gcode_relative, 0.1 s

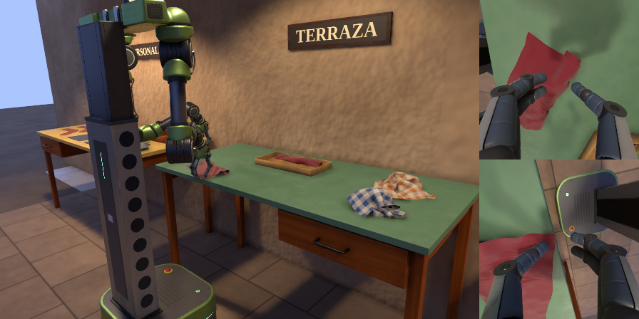R 285 -55 824, -10 1 -100, -99 10 10, 33, tips 0 -25 145, 12 25 146, -12 25 146. L 457 141 903, 0 1 -100, 99 11 0, 37, tips 0 28 146, 12 -27 147, -12 -26 146. Base. Camera -742 -1417 1355, 67 70 -26, 72 -70 -4

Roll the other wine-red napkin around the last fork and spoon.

T1 G91 G1 X-0.3 Y-0.2 Z0.9 A0.0 B0.0 C0.0 S34.5
T1 M100 (thumb) 0.0 -1.5 -1.0
T2 G91 G1 X0.0 Y0.0 Z0.0 A0.0 B0.0 C0.0 S37.4
